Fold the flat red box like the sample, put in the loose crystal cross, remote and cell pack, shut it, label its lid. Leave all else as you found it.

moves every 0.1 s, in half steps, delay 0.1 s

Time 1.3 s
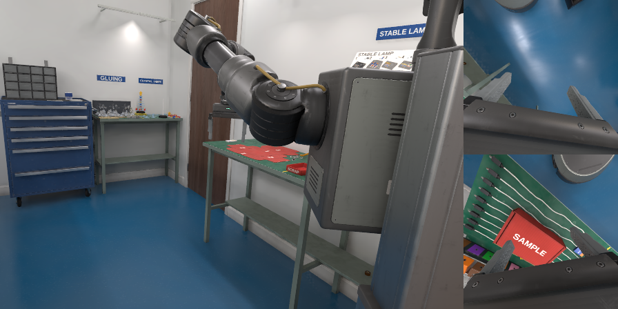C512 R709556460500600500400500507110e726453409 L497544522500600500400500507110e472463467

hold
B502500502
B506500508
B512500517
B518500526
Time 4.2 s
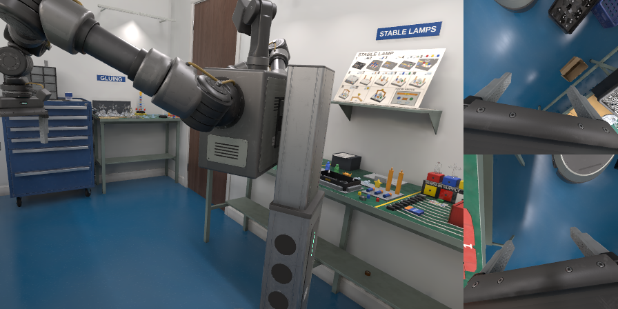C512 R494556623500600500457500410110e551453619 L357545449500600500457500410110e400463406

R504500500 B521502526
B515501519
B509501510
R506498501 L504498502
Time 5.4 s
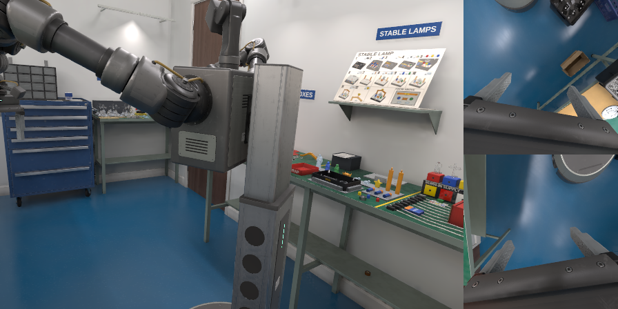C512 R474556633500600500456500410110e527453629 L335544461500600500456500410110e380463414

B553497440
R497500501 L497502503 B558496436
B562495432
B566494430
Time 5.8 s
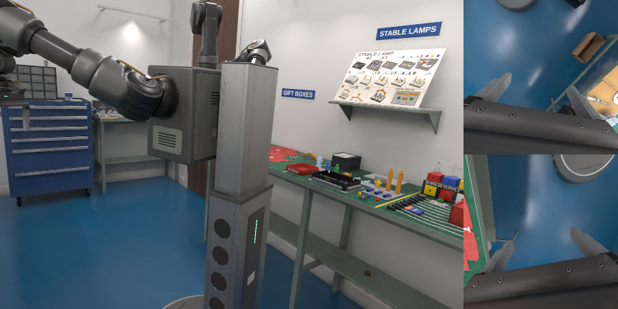C512 R478556645500600500444500417110e530454634 L317545492500600500444500417110e353463443

B569494429
R501502503 L501500503 B573494428
B575493428
B578493425
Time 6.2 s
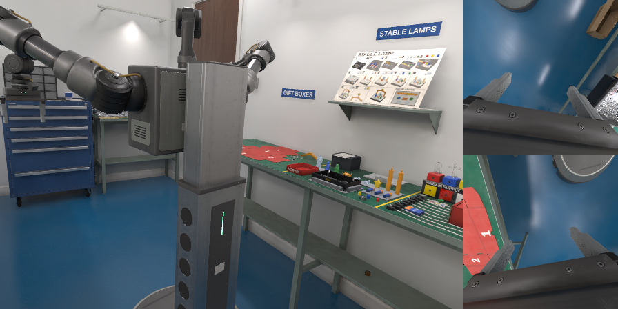C512 R487556664500600500427500431110e535454641 L297544551500600500427500431110e324463488

B577493427
B579493427
B579493426
B579493429
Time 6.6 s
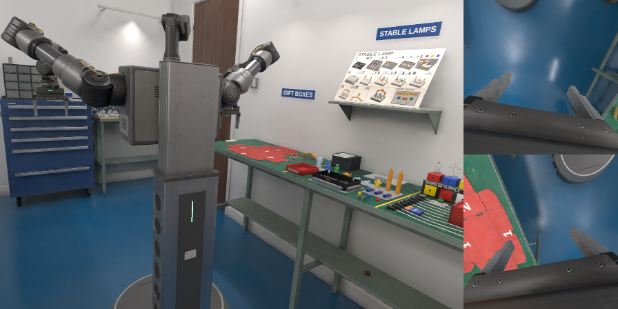C512 R500556681500600500414500449110e542454648 L290544612500600500414500449110e303463545

B577494430
B576494431
B573494434
B571494434
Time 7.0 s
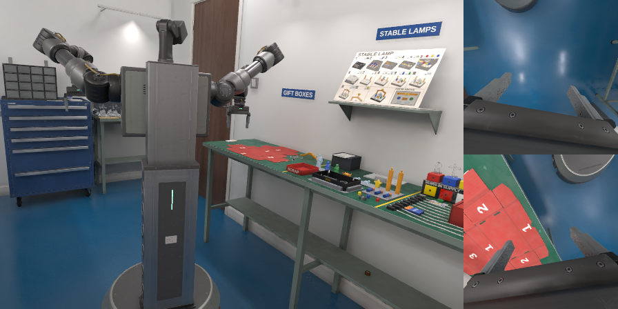C512 R514556695500600500405500468110e549454654 L294545671500600500405500468110e293463603

B569495437
B564495442
B559496447
B556496450
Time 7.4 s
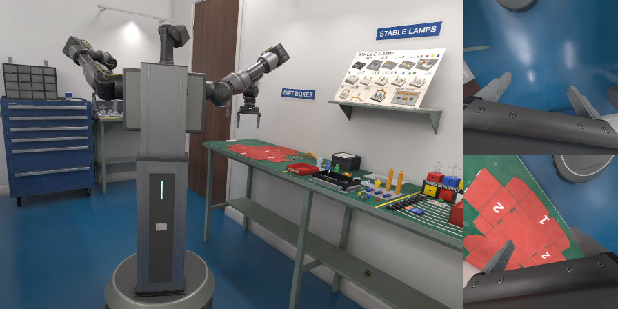C512 R528557704500600500401500484110e556454658 L307545716500600500401500483110e296463656

B551497457
L499498497 B546497462
B540498468
R498498499 B533498474
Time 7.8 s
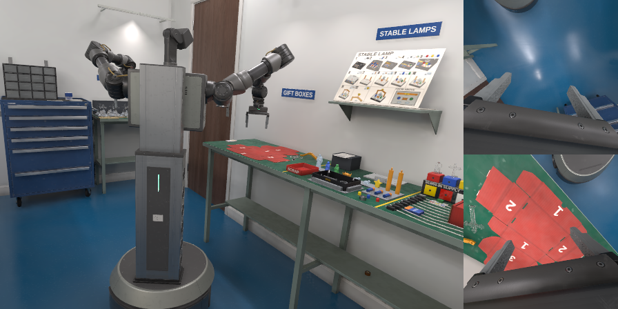C512 R543556709500600500400500500110e563454659 L327545758500600500400500500110e305463696

B527499480
B522499485
R498500499 L497498497 B515499493
B509499495
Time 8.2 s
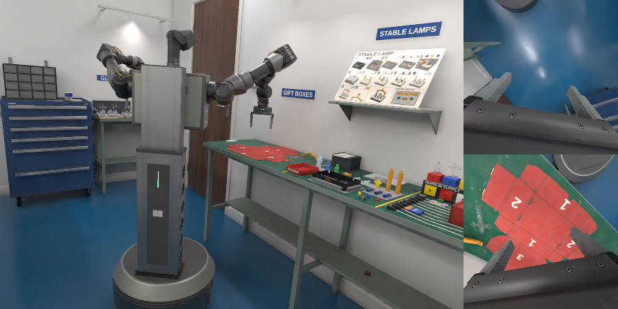C512 R549556711500600500400500507110e566453661 L337544774500600500400500507110e312463717

B503499498
B501499492
L500498496 B501499480
R503500497 B502499467
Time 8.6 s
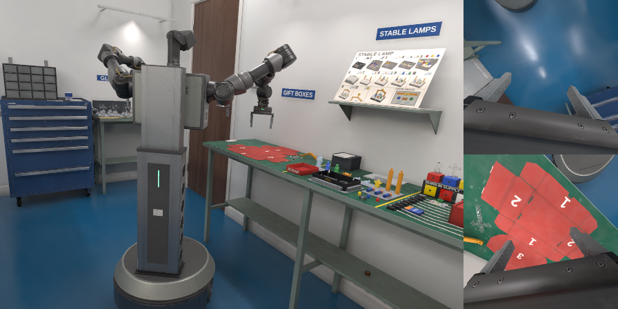C512 R549556713500600500400500507110e566453662 L337544776500600500400500507110e312463720

L505500502 B502499457
L505500502 B503499449
R501500498 B503499440
L503498499 B504499433
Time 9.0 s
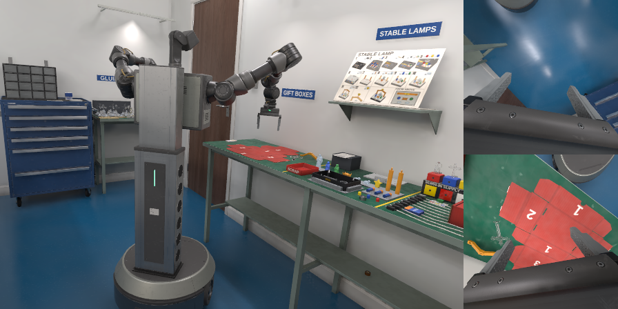C512 R560556696500600500402500521110e569454646 L359544788500600500402500521110e324463734

R501500498 B504499428
B505499423
B504499420
L500500500 B504499416
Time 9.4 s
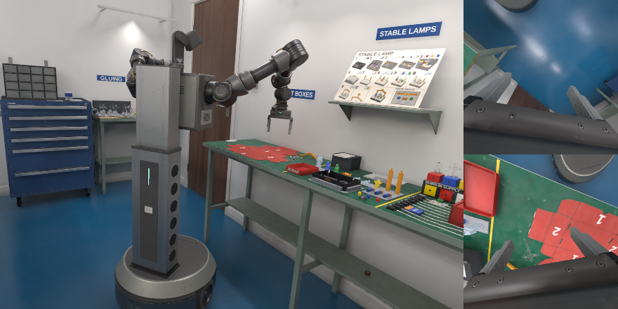C512 R571556671500600500407500538110e571454618 L389544799500600500407500538110e348463754

R499498497 B504499416
B505499417
B504499421
B504499424
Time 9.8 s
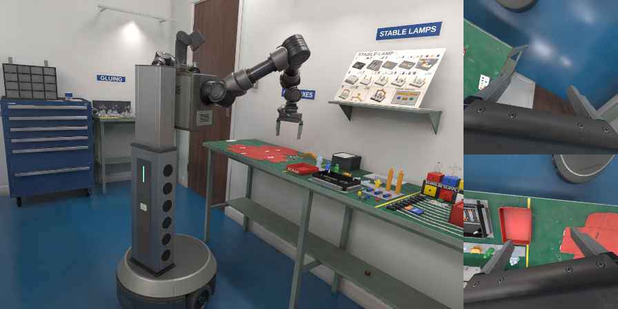C512 R577556633500600500421500561110e564454586 L437544804500600500421500561110e381463771

B503499429
B503499436
B502499445
R499500502 L497500501 B502499453
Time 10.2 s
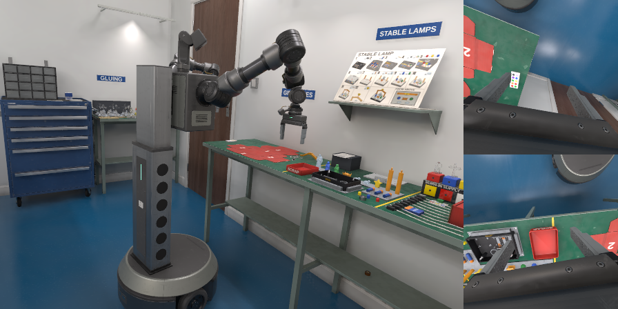C512 R576556605500600500434500575110e553454560 L470544800500600500434500575110e411463778

L497500501 B501499463
B501498473
R499498502 L497500501 B500498486
R500498504 L495500502
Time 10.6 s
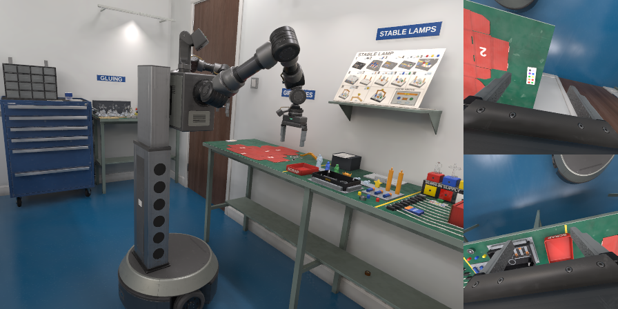C512 R573556592500600500442500581110e545454547 L487544796500600500442500581110e427463780

hold
hold
hold
hold
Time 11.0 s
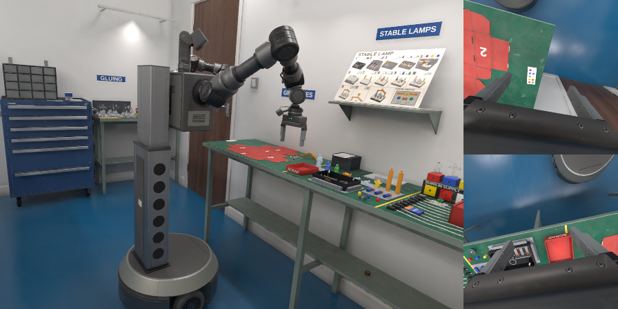C512 R573556592500600500442500581110e545453547 L486544796500600500442500581110e427463780

B500500500
hold
R501498498503500499500
R502498496
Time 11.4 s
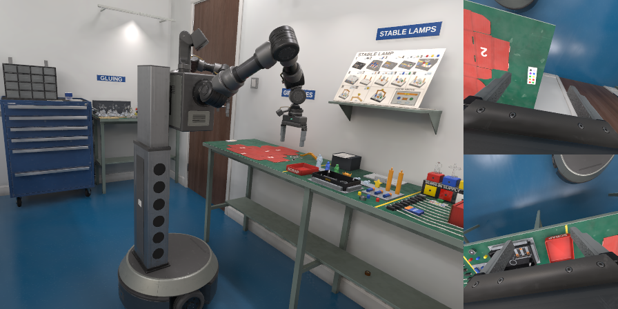C512 R573556592500600500442500581110e544453547 L486544796500600500442500581110e428463780

R504500491505498498500
R505500489507498499500
R503500488512498499500
R503502488512498497500
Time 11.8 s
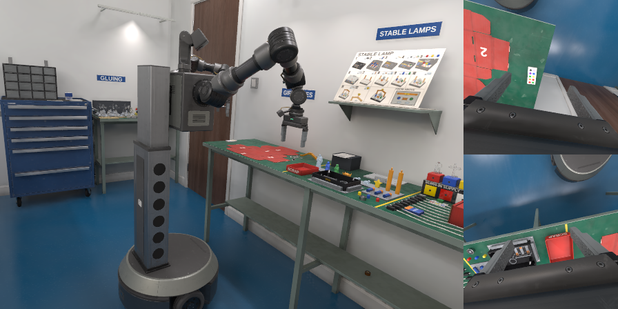C512 R574556590501600504441497581110e543455543 L486544796500600500442500581110e427463780

R505504489514496497500
R504508491516494498500
R504510495519492497500
R503514499519490495500
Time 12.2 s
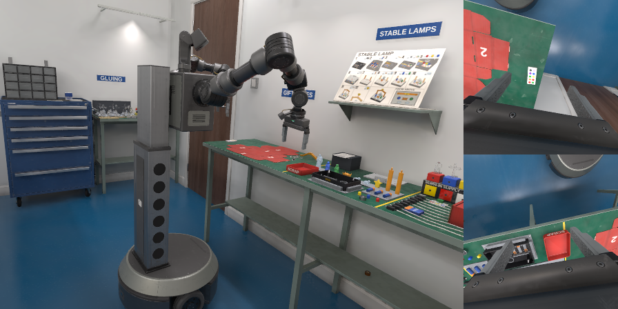C512 R575557588502599514439490579110e539462533 L486544796500600500442500581110e427463780

R502518505522488494500e483564449
R500520515524486495500e487576451
R500524526524484495500e494586458
R501524538525480493500e499588467
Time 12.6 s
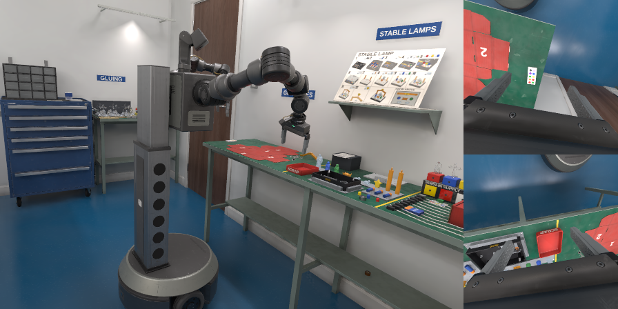C512 R575561590503595531431479569110e536474523 L486544796500600500442500581110e427463780

R499526552527476492500e504592476
R497522566528472490500e512594488
R495520581529468489500e522600501
R496516594530464487500e530598515
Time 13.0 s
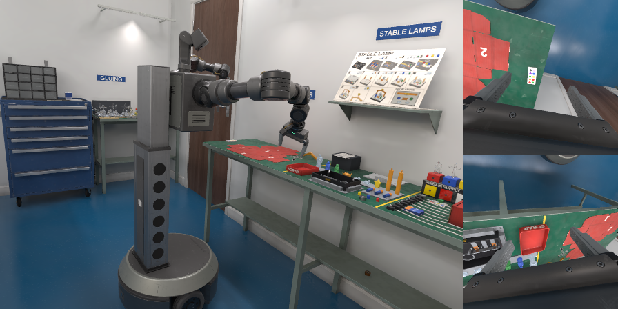C512 R574566601501587549419472551110e537493518 L486544796500600500442500581110e427464780

R490510607529460484500e540596528
R484506615527454483500e548586545
R476500625526450481500e556578562
R467498632525444478500e561562575
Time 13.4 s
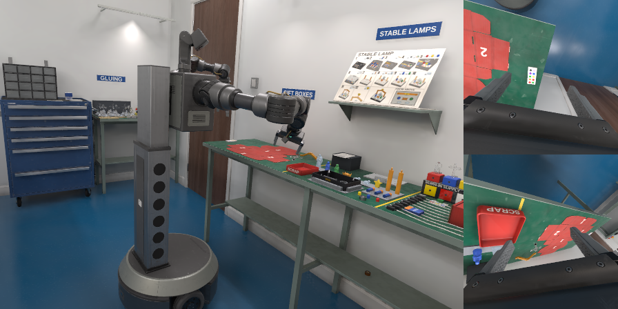C512 R572568623492576564405474519110e544512523 L486544796500600500442500581110e427464780

R452498634522438475500e566554590
R444494633521434472500e570534605
R437492625517430470500e568520615
R431490618514426467500e566504625
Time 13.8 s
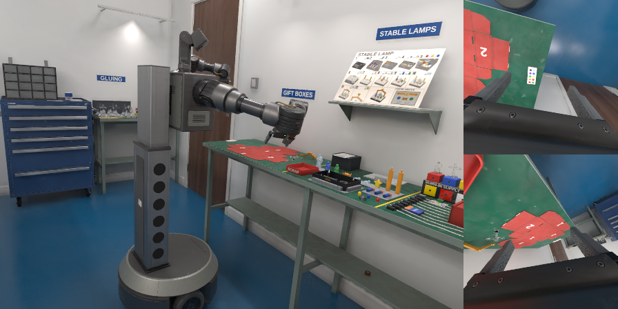C512 R562568650475569568404492473110e557523541 L486544796500600500442500581110e427463780

R428490606511426465500e560486629
R429490593510426463500e551464627
R434490580509426460500e544444628
R443490565505428459500e531434623
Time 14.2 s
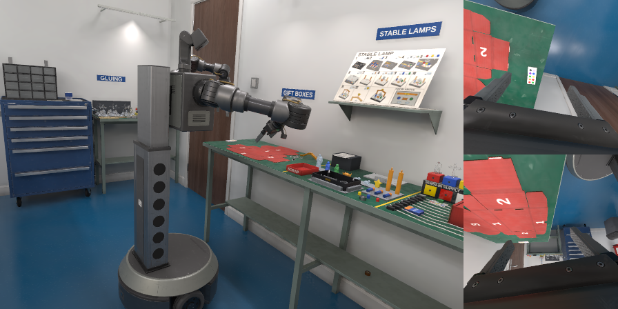C512 R548566671459572556432517428110e570521567 L486544796500600500442500581110e427463780

R452490551502432460500e519426615
R461492540501436459500e510418611
R473494532498438460500e500412605 Le500500500
R486494522495442461500e492410593
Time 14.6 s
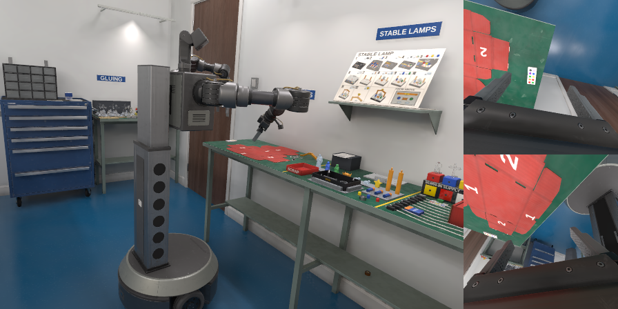C512 R539564681459583537480532407110e574506591 L486544796500600500442500581110e428463780

R494496513493448462500e483416584
R505488509493452462500e475410577
R511490505491456466500e472420569
R517488501490460467500e470428559
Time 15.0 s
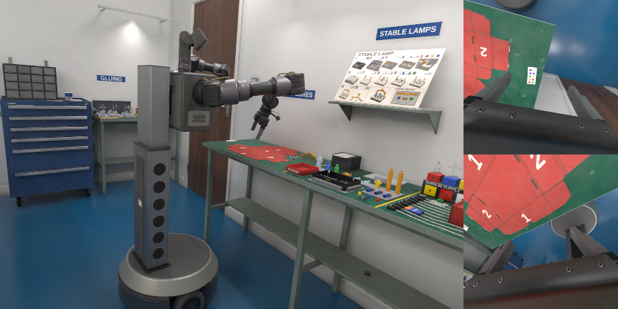C512 R538563684472594520523527406110e571489609 L486544796500600500442500581110e427463780

R520486500490466472500e468432549
R521488496490472474500e469440541
R519486495492478479500e470448535
R519486495493480482500e473456527
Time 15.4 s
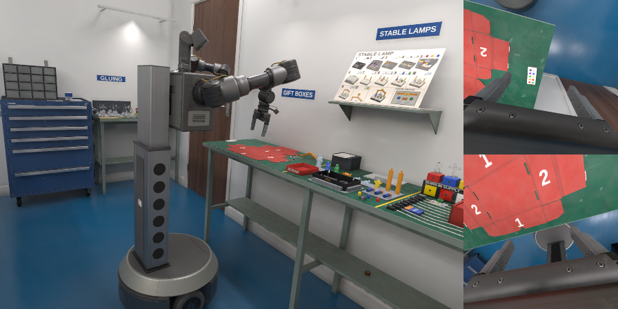C512 R542560684488599509549513414110e565475619 L486544796500600500442500581110e428463780

R516488498493486486500
R512490499494490489500
R507496499496494494500
hold
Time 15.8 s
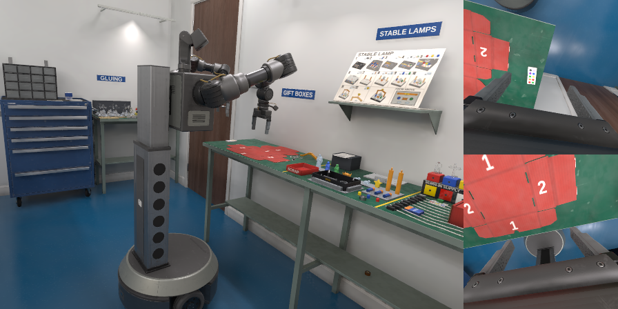C512 R545558683497600503557505418110e561468624 L486544796500600500442500581110e428463780

hold
hold
L501500492500512500500
L505500483500526500500
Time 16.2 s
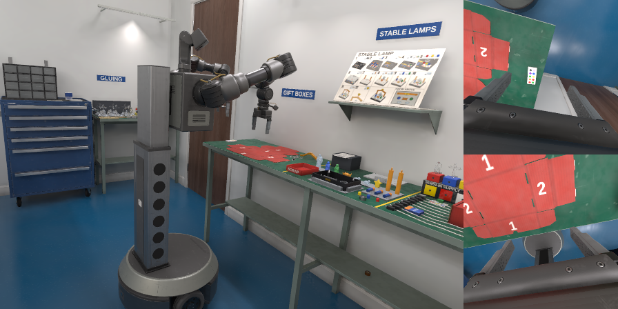C512 R545558683497600503558504419110e560467624 L486544796500600500442500582110e427463780

L513500466500548500500
L518498453502564501500
L520498445502578501500
L521500442502582501500e516478483
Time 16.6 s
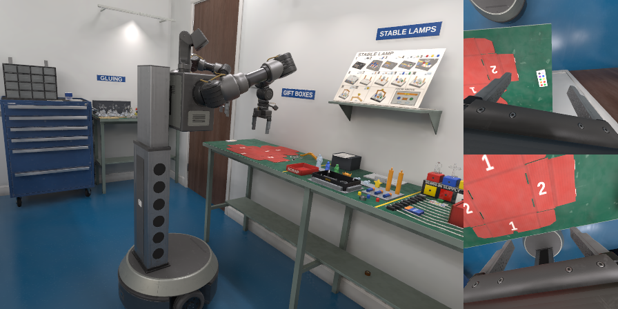C512 R545558683497600503558504419110e560467624 L489544789500600501475499597110e429462779

L521500442500584500500e517478481
L521500442500584500500e520480480
L521502442500584500500e519484482
R500498500 L521504442500584500500e520488485
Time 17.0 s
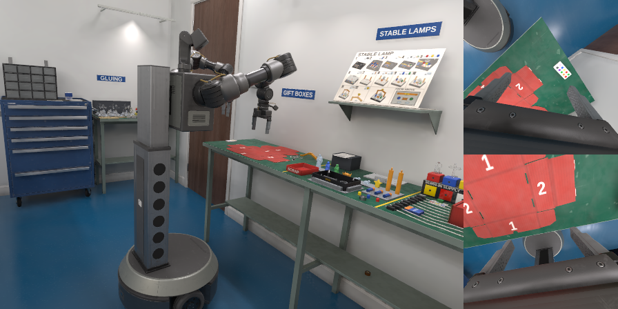C512 R545558683497600503558504419110e560468624 L493545777500600502534498594110e433458775

L522504440501586498500e520502494
L521506442501584498500
L520506443500582500500
L520508443500582500500
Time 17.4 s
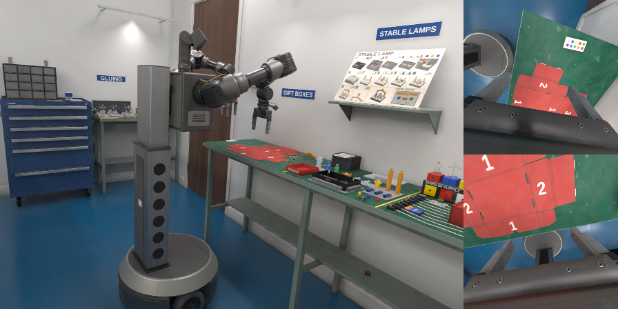C512 R545558683497600503558504419110e560467624 L497545766502600502577497564110e437457773

L524508441499584497500
L522512440499586497500
L521514442501586498500e533492475
L520516443500584500500e536492472
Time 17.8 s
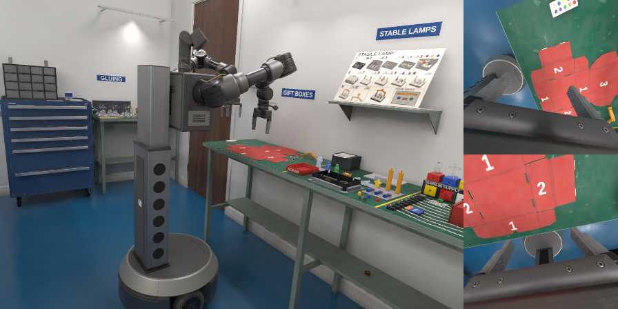C512 R545558683497600503558504419110e560467624 L502547754503600500599497510110e443456769

L521518442498582499500e536494472
L521522442498582499500
L520530443499582497500
L519534447499576497500
